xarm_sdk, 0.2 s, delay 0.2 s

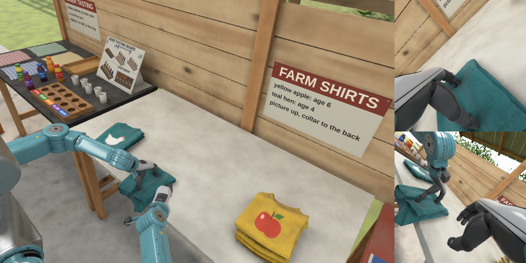R 564 -193 101, 36 23 -90, 77 47 43, 44, tips 15 17 124, 21 77 126, 4 76 125. L 630 -6 22, 1 0 -100, -99 -12 -1, 89, tips 15 5 124, 21 -97 125, 4 -99 125. Base. Camera 150 -680 906, 61 52 -60, 67 -74 4
right.set_servo_cartesian([564.3, -193.5, 101.1, 154.6, -0.3, 121.4])
right.set_gripper_position(394)
right.move_thumb(15.3, 17.0, 124.1)
right.move_index(21.1, 76.5, 125.6)
right.move_middle(3.7, 76.5, 125.5)
left.set_servo_cartesian([630.3, -5.6, 22.2, -179.7, -0.3, -83.2])
left.set_gripper_position(784)
left.move_thumb(15.3, 5.5, 124.2)
left.move_index(20.8, -97.3, 125.5)
left.move_middle(4.2, -98.8, 124.9)
base.move(0.0, 0.0, 0.0)

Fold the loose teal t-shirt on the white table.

right.set_servo_cartesian([565.6, -190.2, 101.3, 154.7, -0.3, 121.4])
right.set_gripper_position(396)
right.move_thumb(15.2, 17.3, 124.1)
right.move_index(21.0, 76.1, 125.6)
right.move_middle(3.7, 76.4, 125.5)
left.set_servo_cartesian([630.4, -5.6, 23.4, -179.7, -0.3, -83.2])
left.set_gripper_position(764)
left.move_thumb(15.2, 2.0, 125.6)
left.move_index(20.8, -95.3, 126.0)
left.move_middle(4.2, -97.5, 125.8)
